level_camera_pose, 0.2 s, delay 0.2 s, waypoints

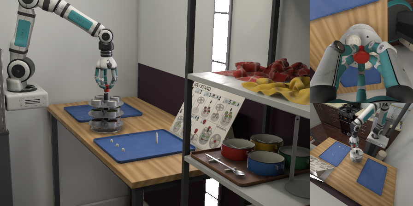R -237 456 2191, 0 100 -1, -77 1 64, 31, tips 0 -24 146, 23 -7 147, 14 19 147, -14 19 146, -22 -7 147. Base. Camera 707, 0 24 97, 100 -2 0
R441614798500600499423501564031t500500500i500500500m500500500r500500500l500500500 B500500500

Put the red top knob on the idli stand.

R438612810500600500423500564017t500510495i486505493m490486492r507490494l516505492 B500501500
